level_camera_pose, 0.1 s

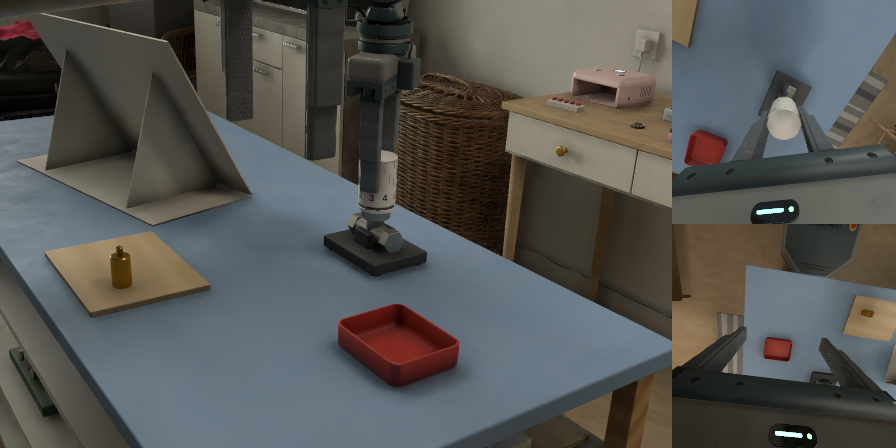R -46 183 694, 0 100 0, -55 0 83, 128. L 64 342 1037, 0 100 0, 38 0 92, 49. Camera 457, 1 37 93, 100 -3 0
R488546423500600500445500583128 L516586509500600500538500592049

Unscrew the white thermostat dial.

L516586509500600500538500592064
